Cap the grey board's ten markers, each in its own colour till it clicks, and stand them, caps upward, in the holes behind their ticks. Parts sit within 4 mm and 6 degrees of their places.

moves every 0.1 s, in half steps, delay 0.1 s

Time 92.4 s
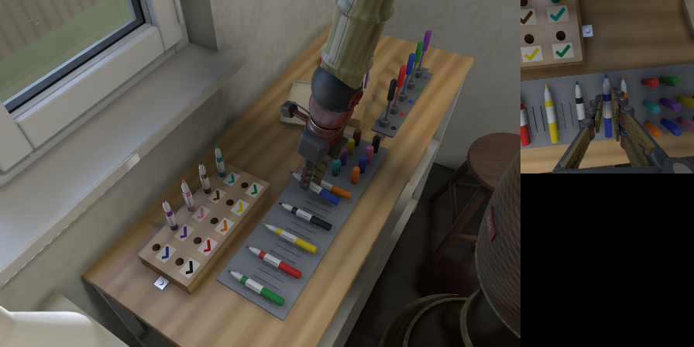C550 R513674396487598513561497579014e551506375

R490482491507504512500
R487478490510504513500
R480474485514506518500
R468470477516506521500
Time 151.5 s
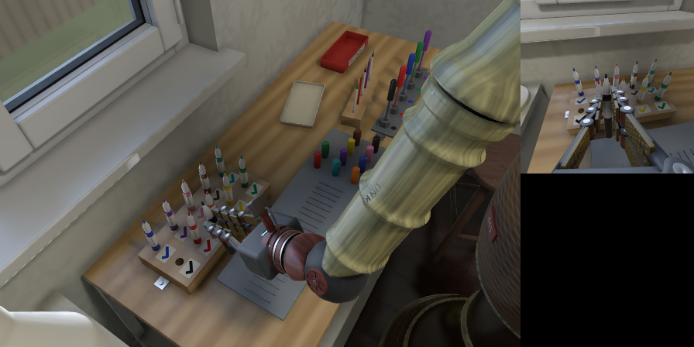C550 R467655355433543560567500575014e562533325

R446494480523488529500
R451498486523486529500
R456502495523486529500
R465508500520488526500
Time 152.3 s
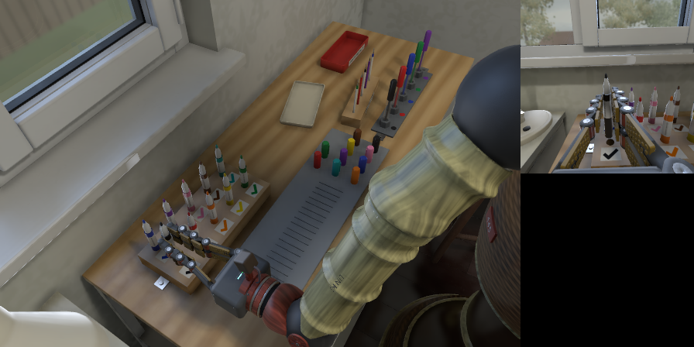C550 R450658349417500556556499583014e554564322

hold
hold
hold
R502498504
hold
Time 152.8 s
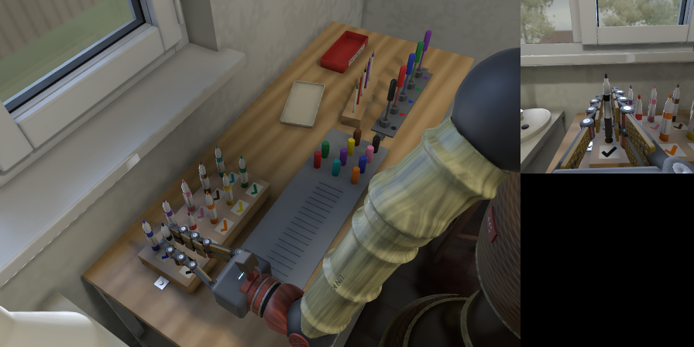C550 R450658349417500556556499583014e554564322

hold
hold
R504502500498500501500
R506506499
R506510499
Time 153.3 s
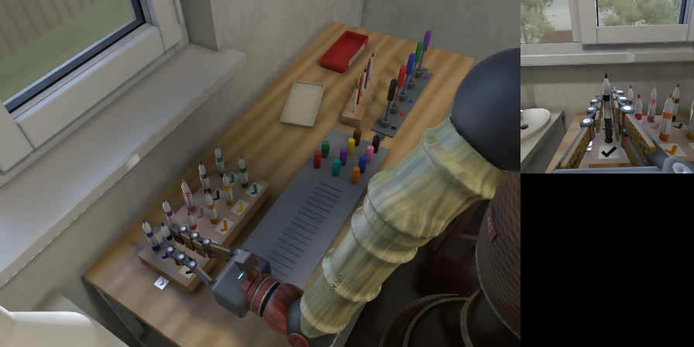C550 R450658349417500556556500583014e554565322

R503512501
R502520504
R502530504
R503528501
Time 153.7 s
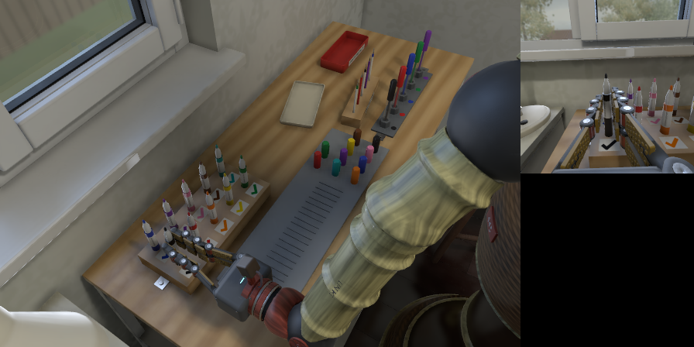C550 R450663349417500556556500583014e553570322

R503520501
R503508501
hold
hold
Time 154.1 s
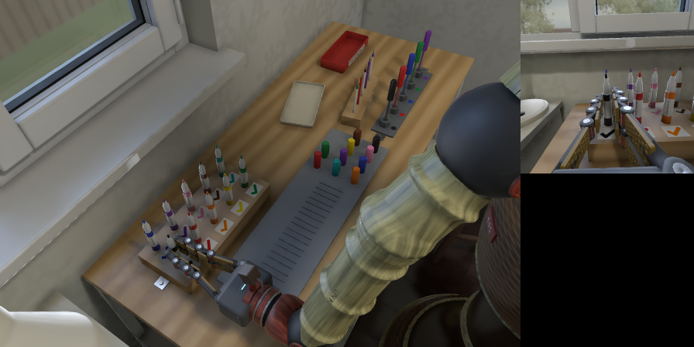C550 R450668349417500556556500583014e552573322

R503496501498500501510
hold
R503496501500500500500
hold
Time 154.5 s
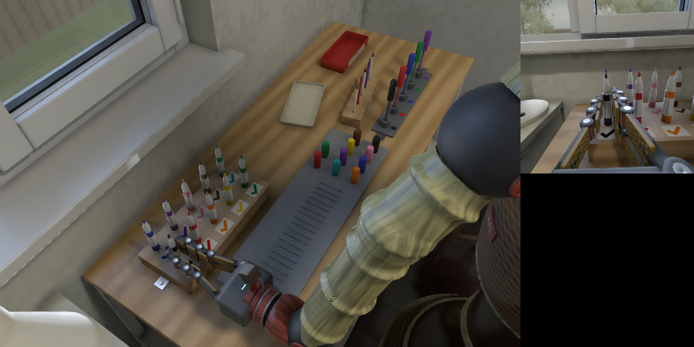C550 R450668349417500556556501583014e552573322

hold
hold
hold
hold
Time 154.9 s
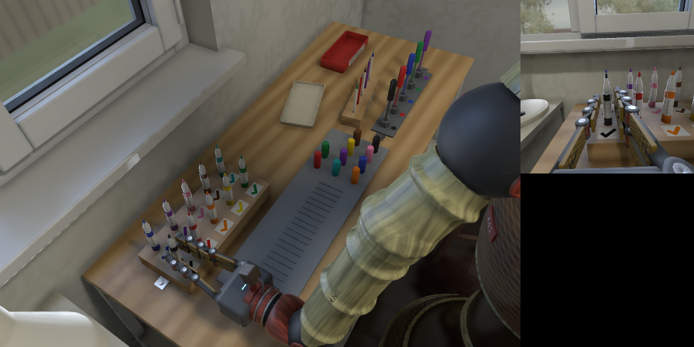C550 R450668349417500556556500583025e552573322

R507492497493506499500
R521486489481514497500
R532480488474518496500
R541480495472522495500
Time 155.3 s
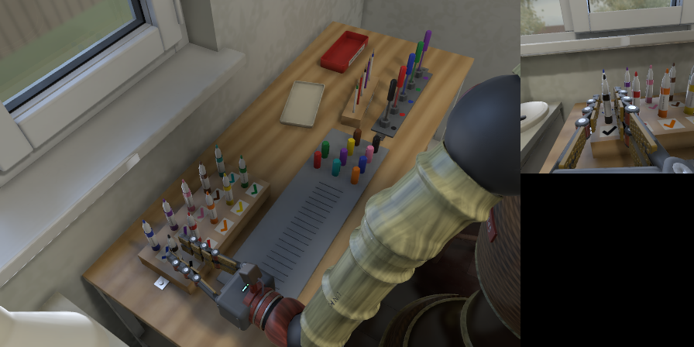C550 R453666348421506561561507579024e553570320

R544484507469522494503
R546486515469522494500
R552488523469524494500
R554488529469524494500
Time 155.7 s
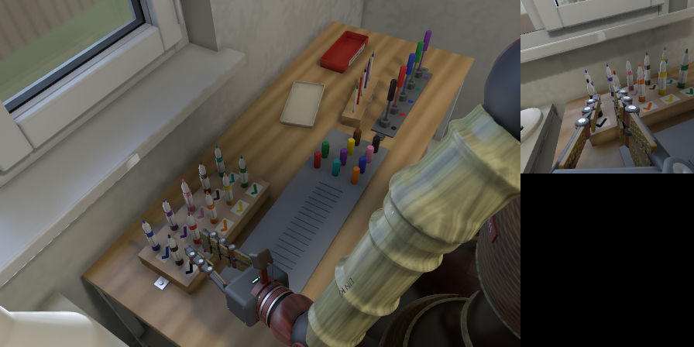C550 R462664349432524569573520565026e556556317

R557488536471522493500
R559488542471522493500
R561492546471522493500
R562492547469524494500
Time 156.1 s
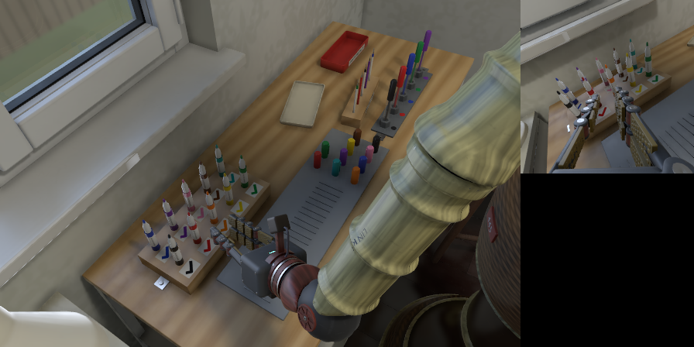C550 R474662357444543571583529547027e560541321

R563492551471524493500
R562492554471522493500
R566494557471522493500
R566496557469524494500
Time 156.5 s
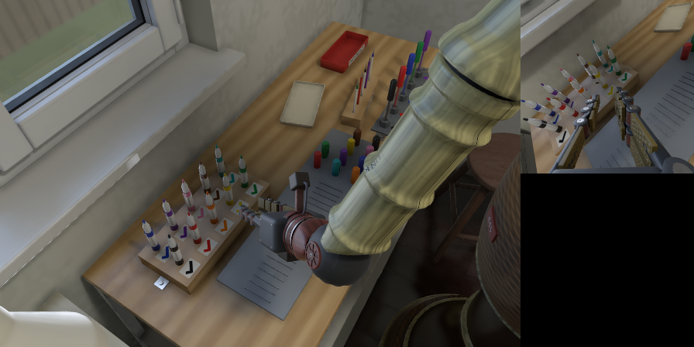C550 R487661368458561567591533526027e565528329

R564496557471524493500
R562496558471522493500
R562498558471522493500
R562498558472522495500
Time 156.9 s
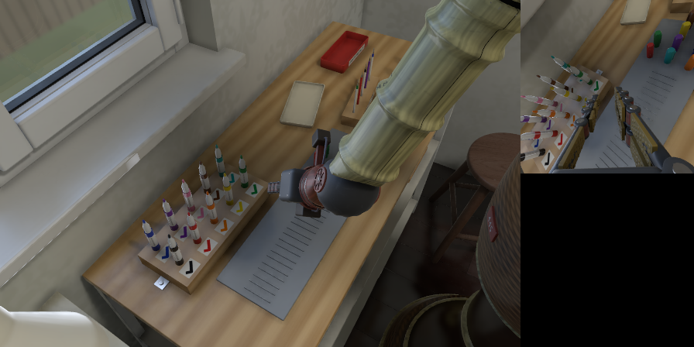C550 R502661382473579556595532501027e571515342

R559498557472522495500
R559500555471522493500
R556500554471522493500
R553502551471522493500
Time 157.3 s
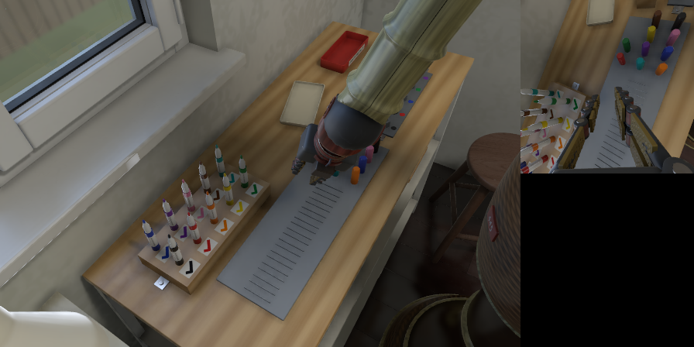C550 R515661394485590540594526479027e572506355

R549504548471522493500
R548506547471522493500
R544506542472520495500
R537506534473520494500
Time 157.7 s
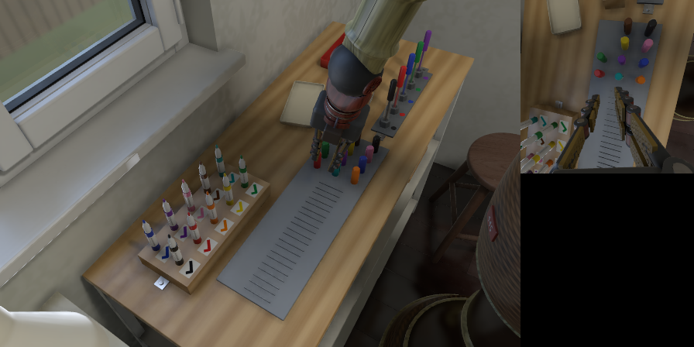C550 R523663403493597523591516461027e567500368

R531508530475518493500
R524508525478516494500e469502570
R518508521481516495500
R512504512484512498500
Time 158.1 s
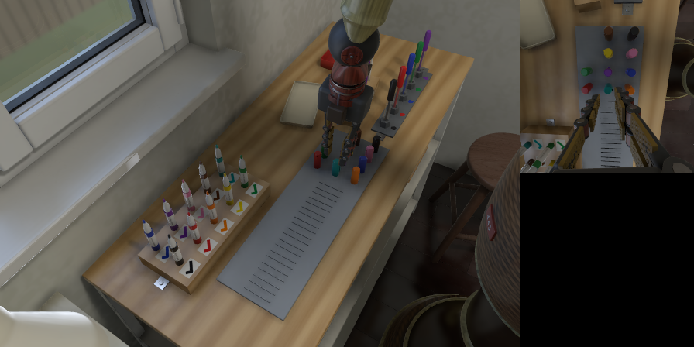C550 R530666409499600506585504448027e558497386

R508500503491506499500
R500496500
hold
hold
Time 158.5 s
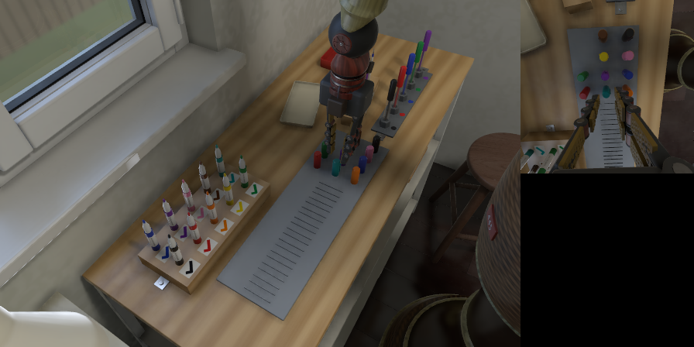C550 R531666411500600500583500444027e559498391

hold
hold
R502496495
hold
hold
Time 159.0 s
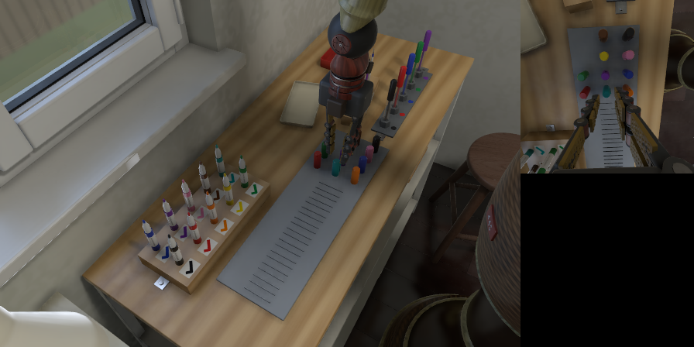C550 R531666410500600500583500444027e559498391

hold
R498522501
R497544503
R499548503
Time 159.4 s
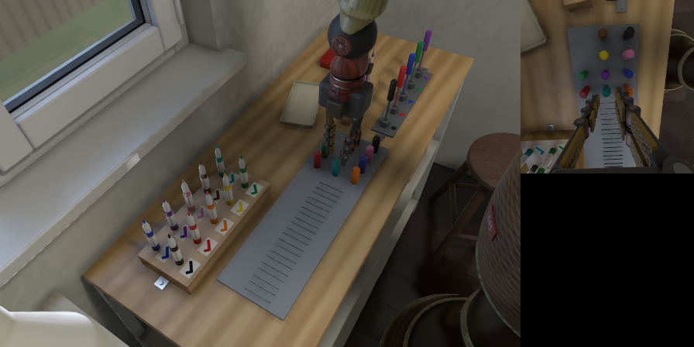C550 R531670410500600500583500444028e556502393

R501536502
R504524498
R503512497
hold
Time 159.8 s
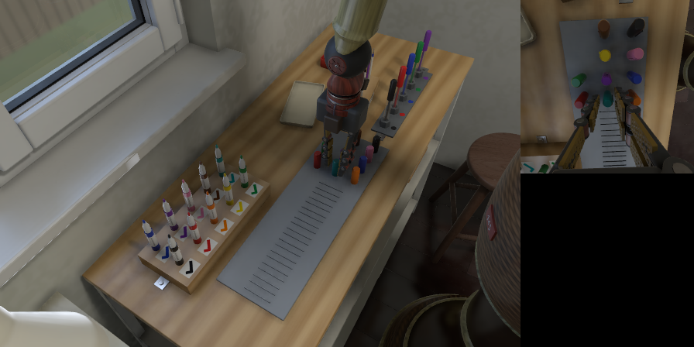C550 R530677411500600500583500444027e554507394

hold
hold
R502498499500500500473
hold
hold
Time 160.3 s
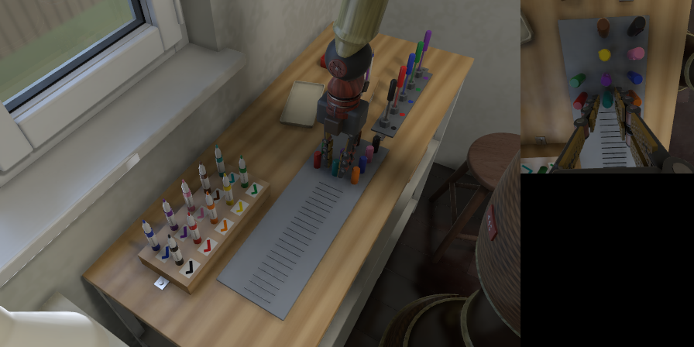C550 R530678411500600500583500444027e554508395

hold
R501496497
hold
hold
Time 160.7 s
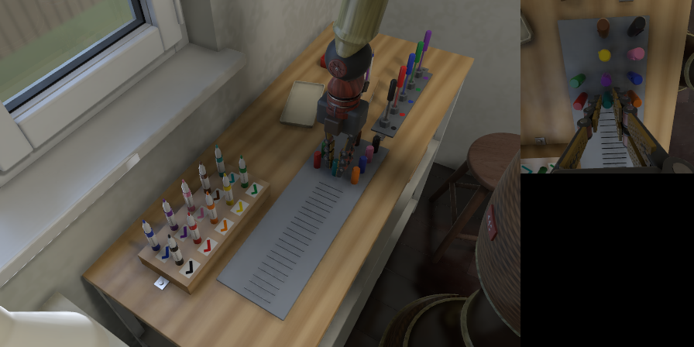C550 R530678411500600500583500444016e554508395

hold
hold
hold
hold
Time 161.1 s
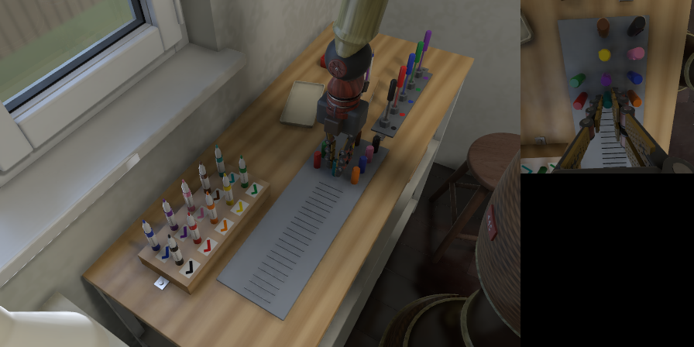C550 R530678411500600500583500444015e554508395

hold
R502468499
R499438498
R483424490
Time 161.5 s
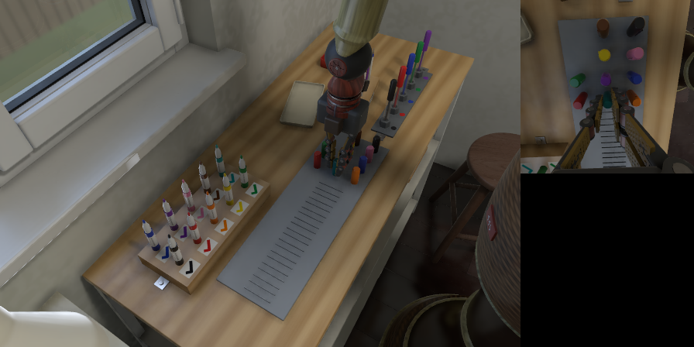C550 R530676411500600500583500444014e555506394

R463426481
R442428477
R428430474
R419436474
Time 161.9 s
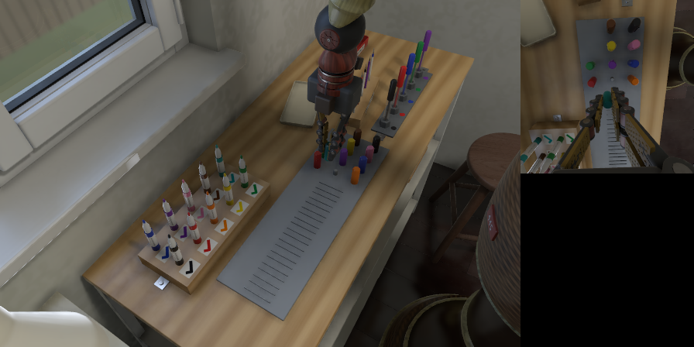C550 R523660408500600500583500444014e558495386

R414440476
R410446482
R404454489
R400462500
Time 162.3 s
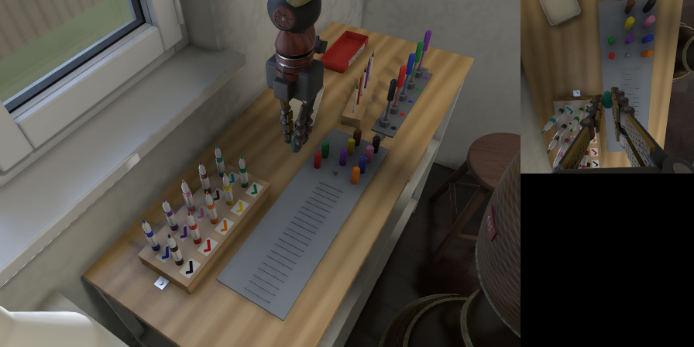C550 R501646402500600500583500444014e554491376

R397470509
R400476515
R402482520
R411488521
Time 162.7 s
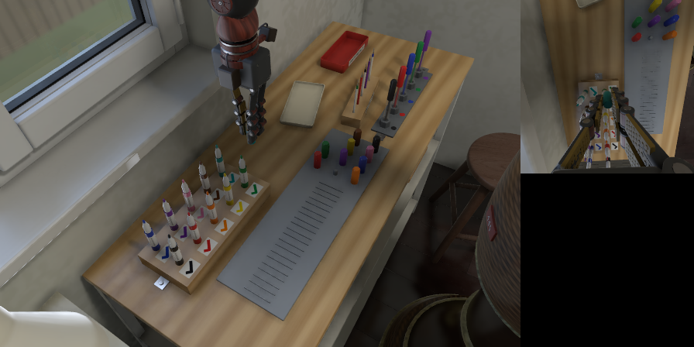C550 R481641404501600500583499444014e548496376

R425496519
R457498512
hold
hold
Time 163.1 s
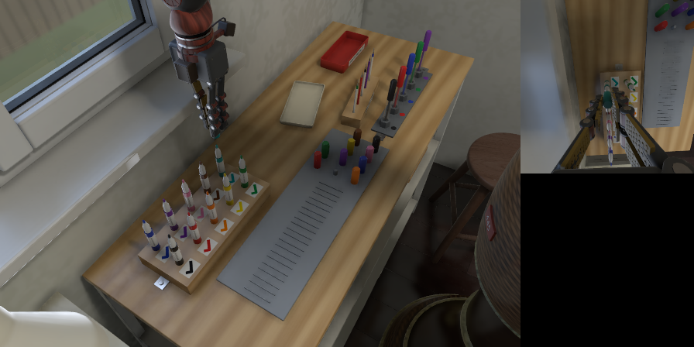C550 R465640408501600499583499444014e542505377

hold
R502496499
R500498500
hold
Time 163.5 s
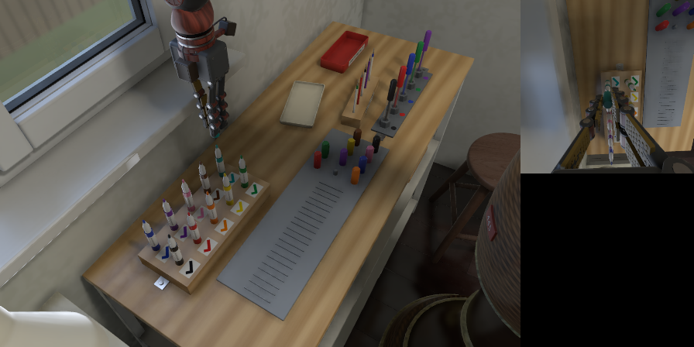C550 R465640408500600500583500444014e542505377

R501498502
hold
hold
hold
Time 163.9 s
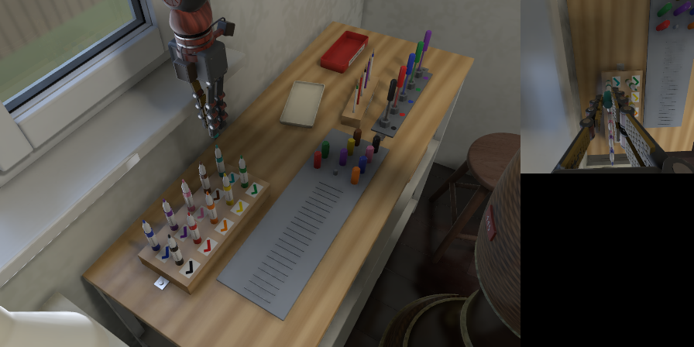C550 R465640408500600500583500444014e542505377

R502514495
R503530492
R503534492
R501528497
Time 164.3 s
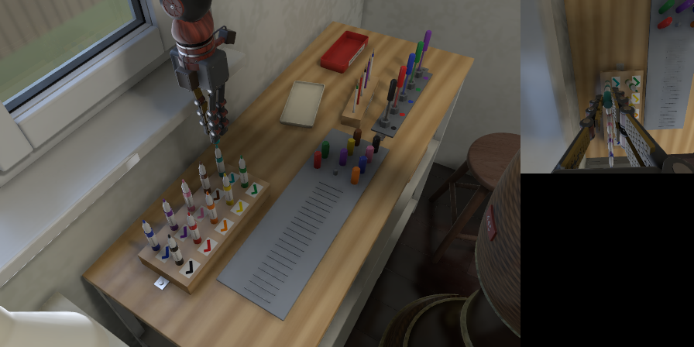C550 R465646407500600500583500444014e540508377

R504534498
R504540500
R503532501
R503520501
